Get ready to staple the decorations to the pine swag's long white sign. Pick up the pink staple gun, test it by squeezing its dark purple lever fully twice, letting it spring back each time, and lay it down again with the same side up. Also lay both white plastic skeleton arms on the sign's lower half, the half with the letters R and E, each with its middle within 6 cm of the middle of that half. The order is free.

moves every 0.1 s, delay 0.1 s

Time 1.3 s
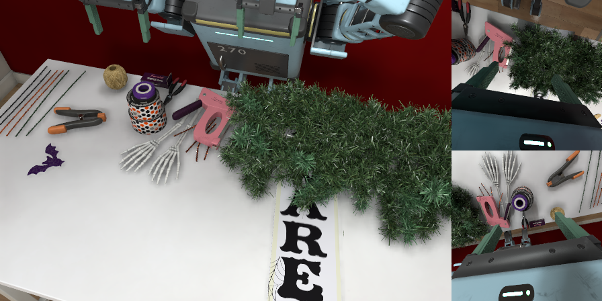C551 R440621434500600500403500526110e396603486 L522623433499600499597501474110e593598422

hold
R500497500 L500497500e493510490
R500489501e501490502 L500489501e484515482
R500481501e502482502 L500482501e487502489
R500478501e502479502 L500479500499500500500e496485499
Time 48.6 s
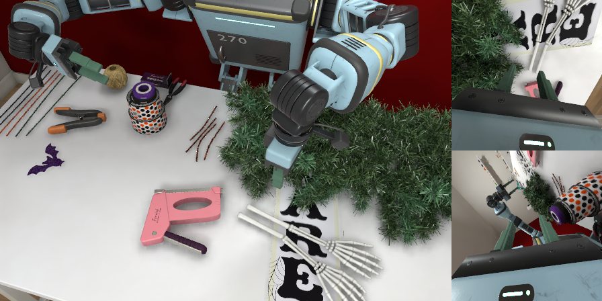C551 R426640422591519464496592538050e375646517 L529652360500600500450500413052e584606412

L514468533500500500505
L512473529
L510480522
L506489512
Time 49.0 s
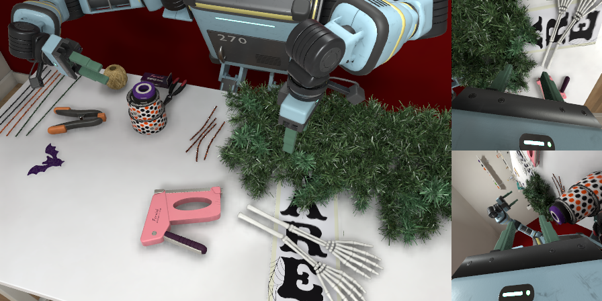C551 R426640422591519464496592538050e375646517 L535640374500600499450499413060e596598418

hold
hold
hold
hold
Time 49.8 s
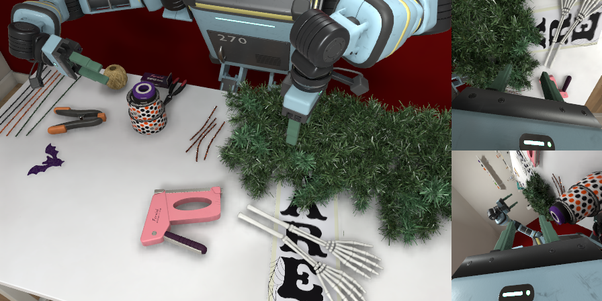C551 R426640422591519464496592538050e375646517 L536638375500600500450500413060e598597419

hold
hold
hold
hold
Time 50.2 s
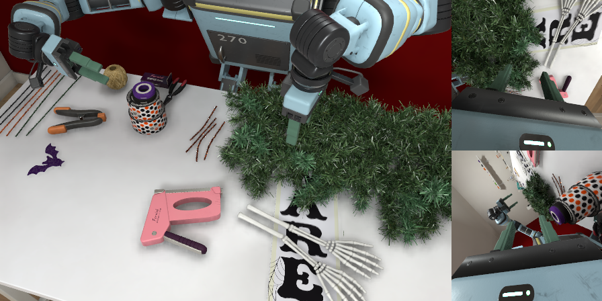C551 R426640422591519464496592538050e375646517 L536638375500600500450500413060e598597419

done
